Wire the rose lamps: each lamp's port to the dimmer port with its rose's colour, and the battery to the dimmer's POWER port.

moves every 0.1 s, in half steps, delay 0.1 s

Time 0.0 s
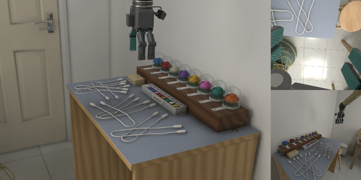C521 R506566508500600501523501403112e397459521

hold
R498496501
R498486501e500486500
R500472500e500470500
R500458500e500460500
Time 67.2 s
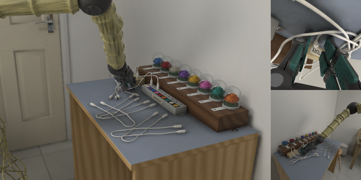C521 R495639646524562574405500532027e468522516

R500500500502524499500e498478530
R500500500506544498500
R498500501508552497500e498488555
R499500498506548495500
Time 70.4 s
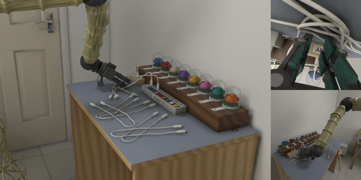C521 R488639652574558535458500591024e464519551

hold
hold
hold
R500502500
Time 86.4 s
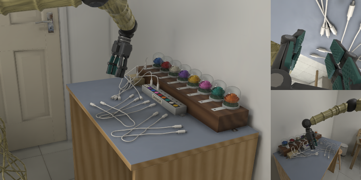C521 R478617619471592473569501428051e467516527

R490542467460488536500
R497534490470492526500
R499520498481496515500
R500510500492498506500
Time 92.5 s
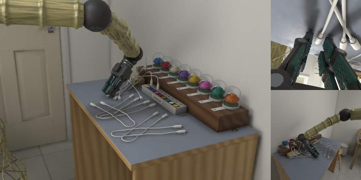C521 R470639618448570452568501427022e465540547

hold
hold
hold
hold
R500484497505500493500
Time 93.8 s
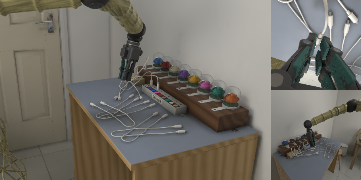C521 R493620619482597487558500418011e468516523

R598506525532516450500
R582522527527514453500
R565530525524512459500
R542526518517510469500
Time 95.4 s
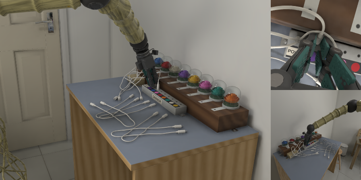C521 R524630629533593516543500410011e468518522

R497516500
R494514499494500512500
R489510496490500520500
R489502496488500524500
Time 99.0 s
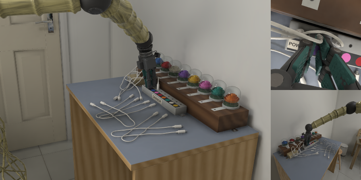C521 R521633628519598509543500410011e468522525

hold
R497528500
R497526500
R497512500497500505500
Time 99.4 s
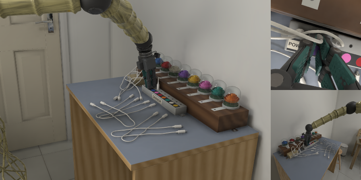C521 R521633628518598509543500410011e468522525

R498498501498500507500
R498496501
hold
hold
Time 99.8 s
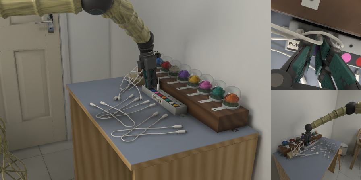C521 R521633628515598508543501410011e468522525

R497496500498498501511
hold
R500498500500500500500
hold
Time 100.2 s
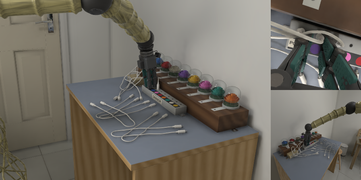C521 R521632628515599508543500410022e468522525

R499496498
R493484498
R485468494
R477456490
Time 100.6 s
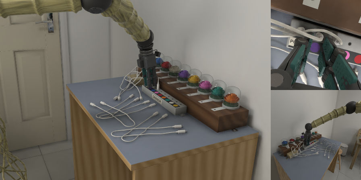C521 R520630627515599508543500410022e468521524

R464444483502498499500
R446434473502496496500
R433434463502492493529
R423444456507486489500
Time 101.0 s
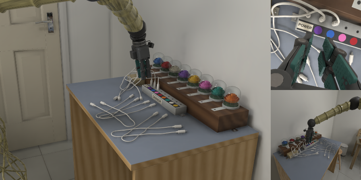C521 R511617623518598509545500411023e467510516

R423462456507482487500
R430476459507482487500
R445488469508486491500
R461496480505492496500
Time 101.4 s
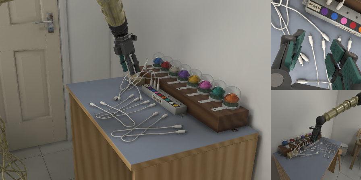C521 R495609614526595518556500417051e463498501

R480498490502496499500
hold
hold
R500500500500500500500
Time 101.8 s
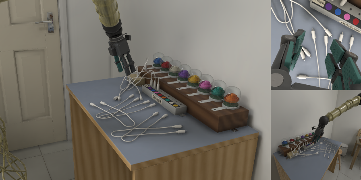C521 R491609612527594520558501419051e461496496

hold
hold
hold
R501500504502500499500
R503500508503498498500
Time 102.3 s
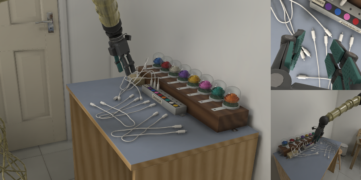C521 R491609612527594520558501419051e461497496

R507500512505496496500
R510500520509494495500e501500504
R511500524511494494500e501500504
R512498529514492492500e501504502
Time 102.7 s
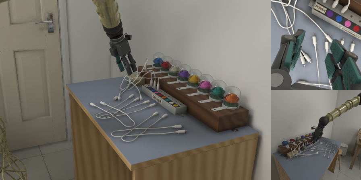C521 R493609615529592526561503421051e462497496

R513498533517490492500e501506502
R514496537518488491500e502506503
R513494543520486490500e504508505
R510492548523484490500e504510505
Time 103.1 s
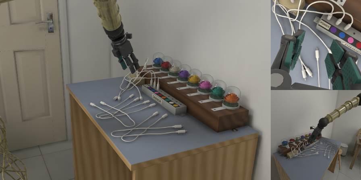C521 R496608621532587538566508425051e462498497

R505488552525480490500e502510503
R501484553527478489500e502508503
R495480552525478490500e502506503
R487478551525476493500e503510508
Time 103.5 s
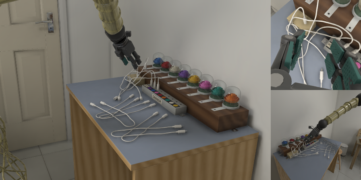C521 R497605634532574559578515439051e463499499

R481478548523476494500e502506506
R476478541522476496500e502504506
R468478537519474498500e501500504
R463480534516474500500e501500504
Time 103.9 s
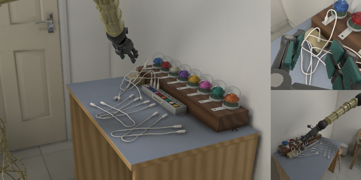C521 R494601643524563574587520455051e463500501

R457482529512474503500e501500507
R452488523508472504500e501498507
R450494514505470503500e501498507
R447502506499470506500e501498507
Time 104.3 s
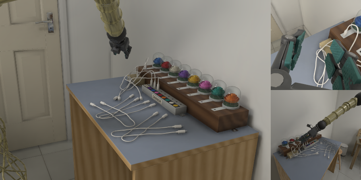C521 R483597649504556583594525478051e463499503

R448508498495470507500e500496510
R447514488491470505500e500496513
R451520480485470504500e500496513
R455526472481470505500e500494513
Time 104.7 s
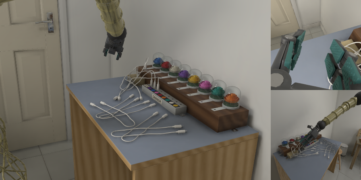C521 R472600648484560579596528499051e463498505

R464532464477474503500e500494513
R471536459473476501500e500494513
R476536453469478499500e498492514
R486536450468482497500e498492514
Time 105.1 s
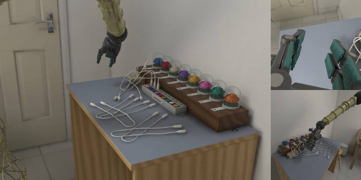C521 R464607640469572562594531512051e463497507

R495536445467484493500e499492511
R506534442465486492500e498490514
R513532442466488489500e498492514
R520530444467492487500e499492511
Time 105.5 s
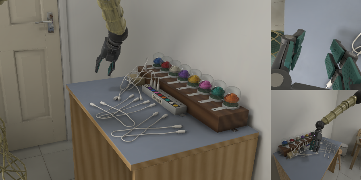C521 R464615627467586538594529515051e463496509

R525526445466494486500e500494513
R528520448468496485500e499492511
R531516453471498482500e499494511
R534512456474500483500e499494511
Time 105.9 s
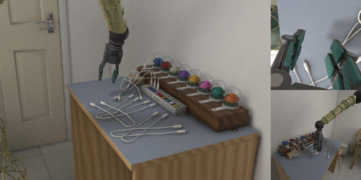C521 R469621615476596515597522512051e463495511

R535508460476500483500e499494511
R533506464478500482500e499494511
R531502468479502483500e499496508
R529500472483502485500e499496508
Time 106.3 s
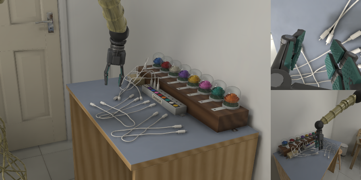C521 R476622607487599500599513509051e463494512

R526498477487500487500e499496508
R522498483489500489500e499496508
R517498486490502490500e499498506
R513498490494502492500e500498503
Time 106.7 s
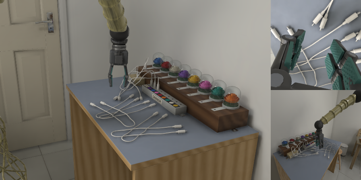C521 R482622601498599489600503507051e463494514

R508498494496500495500e500498503
hold
hold
R498502501499504498464
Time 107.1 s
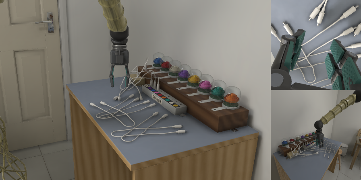C521 R484622600501599486600500506051e463494514

R490512503493520501500
R478526504486538501500
R467544506480552503500e506524563
R461554508478556504500e508538562
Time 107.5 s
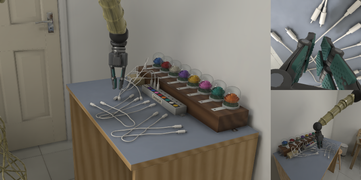C521 R482625600498598481600500491015e463494520

R468546505485538504500e506532546
R480532503494518502500e504524522
R491528502e505522509
R497532500e505524509
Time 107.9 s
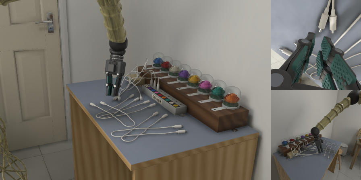C521 R475636602488595472593501462015e464500529

R500530500e505522509
R500522500500500500485e503516508
R500510500e501506504
Re500500503
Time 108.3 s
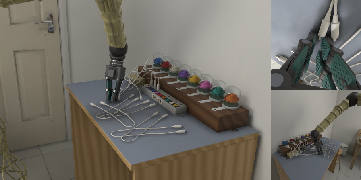C521 R475641602488595472593501462006e465505531

hold
R498500501
R486500508
R473498514
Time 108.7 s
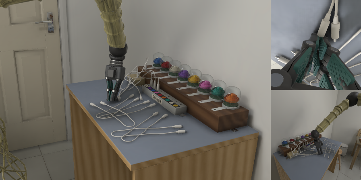C521 R475641602488595472593501462004e465505531

R471498515e499498511
R475498514500500500520e499500508
R485498507e499500506
Re500500503
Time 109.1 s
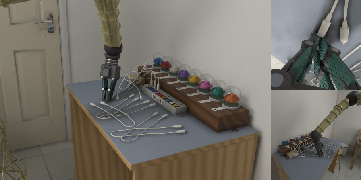C521 R469641605488595472593500462013e465504534

hold
hold
R500488500
R500474500
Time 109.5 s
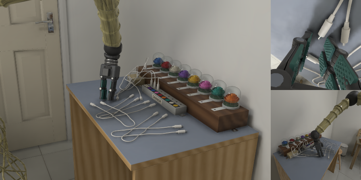C521 R469641605488595472593501462026e465504534

R501462502
R505460503498498501500e495480491
R518462504496492501500e496486495
R529466505491484502525
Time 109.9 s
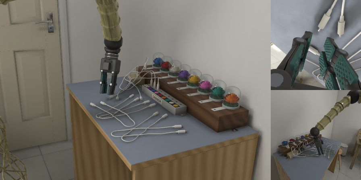C521 R470633605488595471593501464026e464499533

R537472509478474507500
R542476515462464510500
R540484519452460507500e481524619
R532490518451464503500
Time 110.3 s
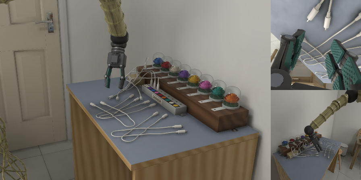C521 R478627607492587451599501485051e462499543

R523492513460474501500
R513494507474482500500
R505498503487490500500
hold
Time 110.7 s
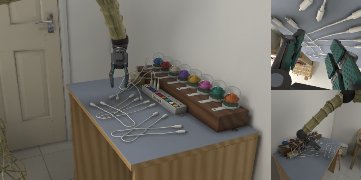C521 R483625609501572430600501502051e458504563

R500500500
hold
R498504501500500500471
R493524501
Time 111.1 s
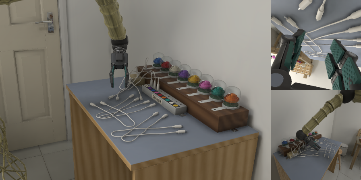C521 R483625610501571430600501503051e457504565

R490544500499502498500e503532508
R493548501e503536508
R496544501e502532509
R497534500e502526506
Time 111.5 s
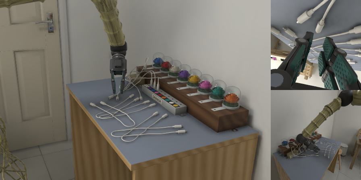C521 R481634610501570429600500502022e458510567

R499528498
R500520500
R500514500
R500506500
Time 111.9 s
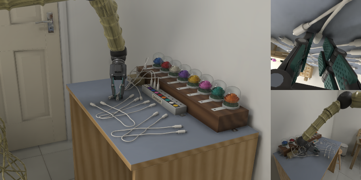C521 R481640610501570429600500502022e458515568

hold
R500506500502500499478
hold
hold
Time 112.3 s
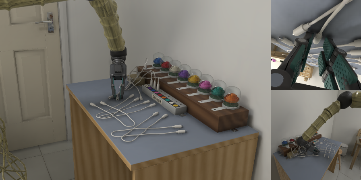C521 R481640610501571429600500502022e458515568

R502504499500500500500
hold
hold
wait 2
R502486496514500499500
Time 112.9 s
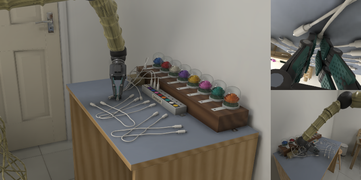C521 R481640610501571429600501502011e458515568

R505464496531502501500
R511434504547510501500e522426386
R516418518558518500500e523428360
R528420536563528496500e517444362
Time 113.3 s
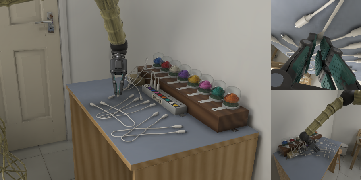C521 R482635609500581441600500501011e461505555

R535432551563536494500e512468379
R536446558563538489500e507480395
R536452563563540484500e503482409
R535456564561540480500e497478431
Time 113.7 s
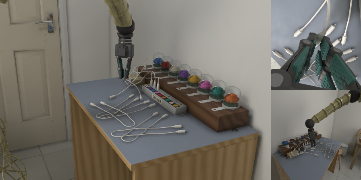C521 R489618620498599489597499475011e463496529

R533456565557540476500e491468456
R531458572544540478500e487462500
R533460578530540484500e485462542
R542474579515540490500e488478575
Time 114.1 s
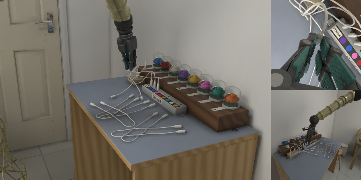C521 R497609634516595526585500447011e461490521

R552488579505540496500e490498591
R561512572500540497500e495524598
R562532560500538497500
R556542545500536497500
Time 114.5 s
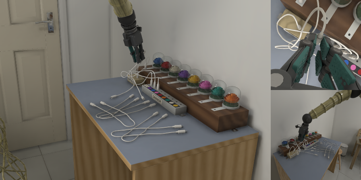C521 R508606650527593524565500424011e460490539

R546540530500534497500
R530530519502524499500
R519516511502514499500
R510508503
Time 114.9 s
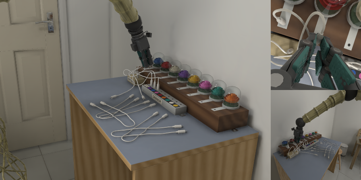C521 R518615658533593518546501411011e459498553

hold
hold
hold
hold
